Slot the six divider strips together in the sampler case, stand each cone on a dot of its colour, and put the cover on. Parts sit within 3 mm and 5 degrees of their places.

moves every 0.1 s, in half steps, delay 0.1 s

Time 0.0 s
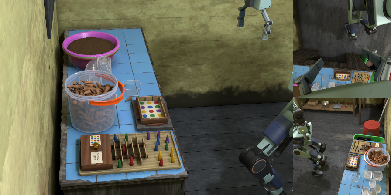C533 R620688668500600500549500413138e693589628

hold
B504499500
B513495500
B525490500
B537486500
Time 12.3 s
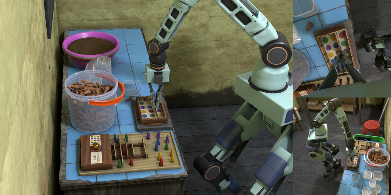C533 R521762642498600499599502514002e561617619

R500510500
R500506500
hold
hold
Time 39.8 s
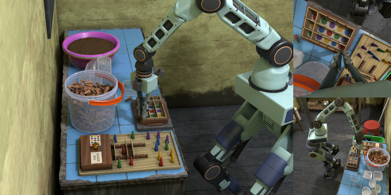C533 R506757617500600501577501436008e559622591

R476500400498442500500
R476502400498442500500
R478500402498444500500
R480502414498450500500
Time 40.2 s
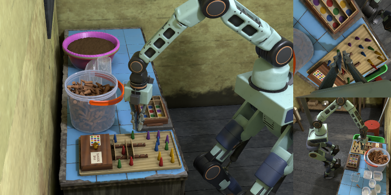C533 R501757595500600501597501476008e560623584

R482504428500458500500
R488510448500468500500
R494514470498480500500
R496512488498490500500
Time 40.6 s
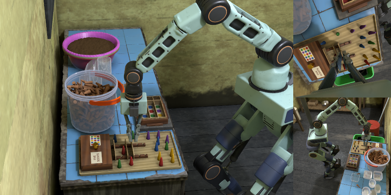C533 R497758579500600501600500508008e560627579

R498508496
hold
hold
hold
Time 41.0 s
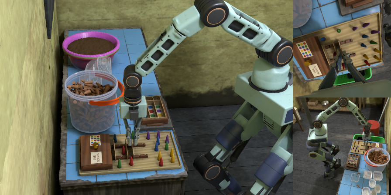C533 R497760578500600500599500513008e559628579

hold
R500510500
R500522500
R500526502
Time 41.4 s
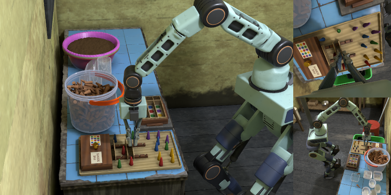C533 R497762578500600500599500513008e558628579

R500522500
R500520500
R500518500
R500510500
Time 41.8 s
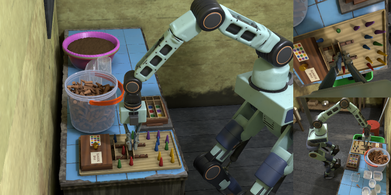C533 R497767578500600500599500513008e556632579

hold
hold
R500500500500500500492
hold
hold
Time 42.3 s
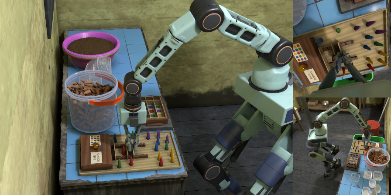C533 R497768578500600500599500513005e556632579

hold
hold
hold
R500486500
R500470500e514482496
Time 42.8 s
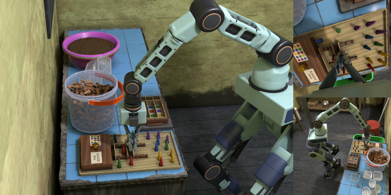C533 R497768578500600500599500513002e556633579

R500452500e522472496
R502442504500504500500
R508444530500524500500
R518458560498546500500
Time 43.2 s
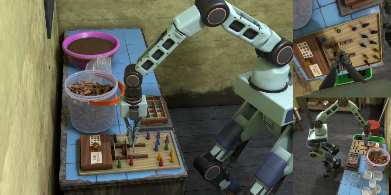C533 R497758578499600500599501511002e560627579

R522478580498556502500
R524492588498558502500
R526500590498558500500
R526500592498558500500
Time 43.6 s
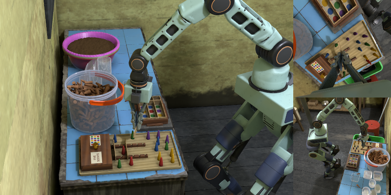C533 R502752594498600499596502472002e564619585

R528500594500558500500e500490526
R526500592500556502500e500492524
R526500592500558502500e498494528
R526500592498558500500e496496532
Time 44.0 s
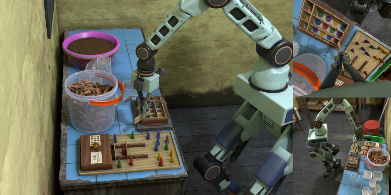C533 R508752614496600498575502434002e564617592

R526500590498556500500e494498532
R526500588500556502500e494500532
R524502580500550502500e494502528
R520504568500542502500e492506524
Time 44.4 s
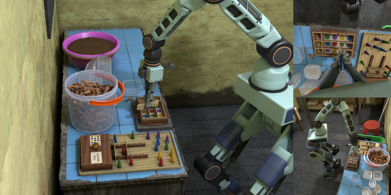C533 R513752634494600499540501408002e563616599

R512510548500532500500e490510518
R508514530500522500500e488512512
R504512512500512500500
R502508502
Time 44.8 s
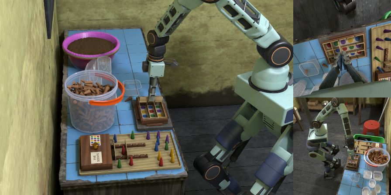C533 R517754645494600500515501401002e561618604

hold
hold
hold
R498502500
R498506500
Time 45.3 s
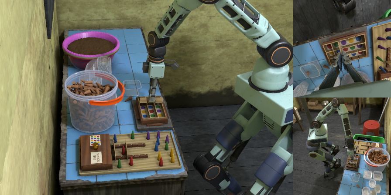C533 R517755646493600500514501401002e560618604

R500510500
R500510500
R500510500
R500510500
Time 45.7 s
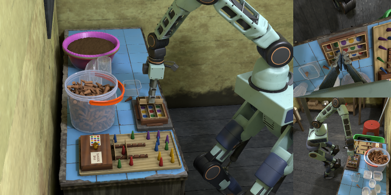C533 R517757646494600500514501401002e559619604

R500508500
R502506500
R504508500
R502510500500500498500
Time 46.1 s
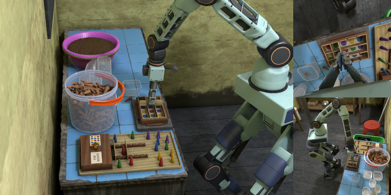C533 R517759646493600500514501401002e558620605

R500510500500500496500
R498510500500500494500
R498510500500500494500
R498510500502500494500
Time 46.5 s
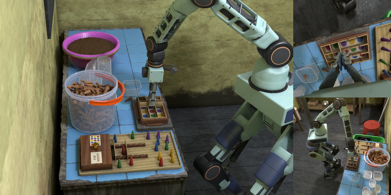C533 R517761646496600500514500401002e556623604

R498510500
R498510500
R500510500
R500506500
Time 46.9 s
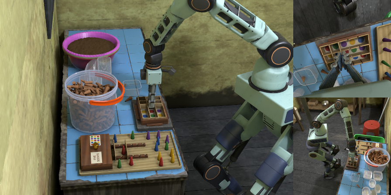C533 R516763646499600501514501401002e554625603

hold
hold
R500502500500500500510
R500502500500500500503
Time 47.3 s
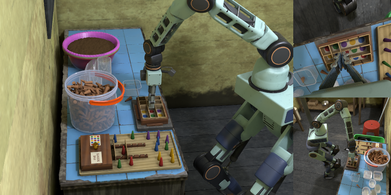C533 R517764646499600501514501401003e554626603

R498500500
hold
hold
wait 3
R500478500
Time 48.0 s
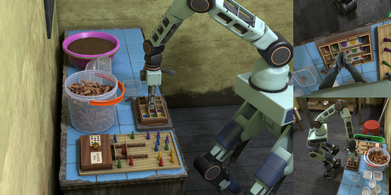C533 R516764646499600501514501401008e554626603

R498458494500496500500
R490464466500480500500
R480484432500462498500
R474496414500450498500e510496458
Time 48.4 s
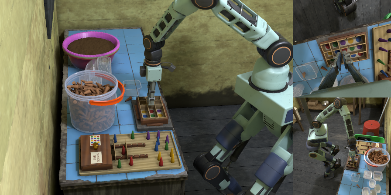C533 R515758643499600501520501402008e557622601

R472500410500448500500e508500458
R472502408500446500500
R472500408500446500500
R472500410498448500500
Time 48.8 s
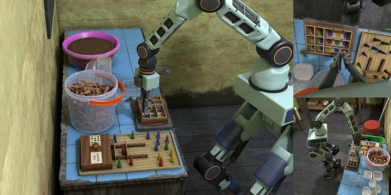C533 R509758623499600501556501417008e559621592

R470500408498448500500
R470500408500446500500
R472500408500448500500
R472500408500448500500
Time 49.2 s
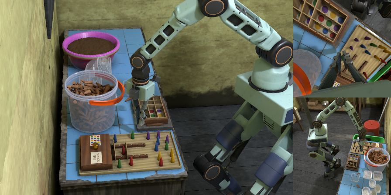C533 R503757603499600500584501446008e560623585

R472502410498446500500e500518468
R472500412498448500500e498520470
R474500416500452500500
R478502428500460500500
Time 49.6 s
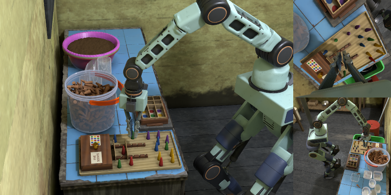C533 R497757583500600500599500483008e560627578

R482506444498468500500
R488510460498474500500
R492512476500482502500
R496512488500492502500
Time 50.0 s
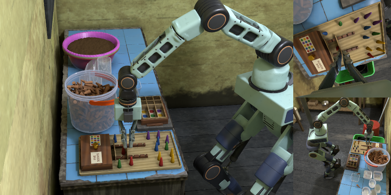C533 R492759570500600500600500509008e559631575

R498508496
hold
hold
hold
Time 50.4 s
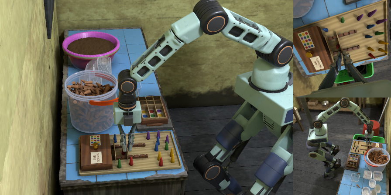C533 R492760569500600500599500513008e558632574

R500510500
R500520500
R500524500
R500524500
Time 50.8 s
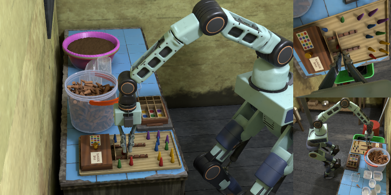C533 R492763569500600500599500513008e557634574

R500520500
R500518500
R500510500
hold
